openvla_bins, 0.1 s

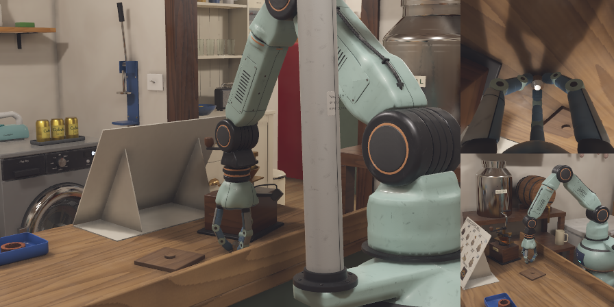R 16 205 1437, 1 98 17, -52 15 -84, 20, tips 0 -17 147, 15 10 147, -16 9 147. Base. Camera 457, -1 -99 -17

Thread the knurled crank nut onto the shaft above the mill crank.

128 128 128 128 128 128 5 128 133 126 123 125 126 133 125 125 128 128 128
